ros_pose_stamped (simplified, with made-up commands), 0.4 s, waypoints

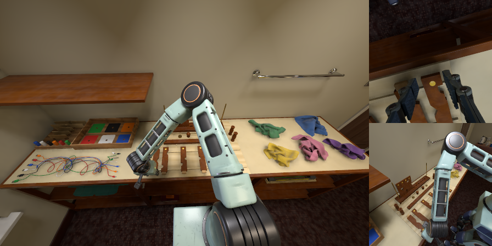R 324 314 69, 23 0 -97, 0 100 0, 48. Base. Camera 1 131 813, 71 -3 -70, -4 -100 0
pose: {position: {x: 0.3237, y: 0.3145, z: 0.0686}, orientation: {x: 0.001, y: 0.993, z: -0.002, w: 0.115}}
gripper: {position: 0.0482}
base: {forward: 0.0000, left: 0.0000, turn_left: 0.000}

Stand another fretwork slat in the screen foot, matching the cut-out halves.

pose: {position: {x: 0.3241, y: 0.3146, z: 0.0370}, orientation: {x: 0.002, y: 0.993, z: -0.001, w: 0.115}}
